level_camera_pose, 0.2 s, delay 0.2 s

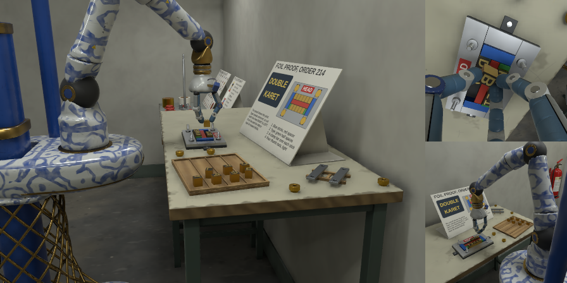R -36 268 1279, -1 100 -2, -100 -1 0, 14, tips 0 -28 146, 7 5 147, -8 4 148. Base. Camera 359, 0 26 96, 100 2 0
R491567570499600498400499500014t500500500i500500500m500500500 B500500500

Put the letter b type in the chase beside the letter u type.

R491572584500600499401500485000t500508498i498495498m502494498
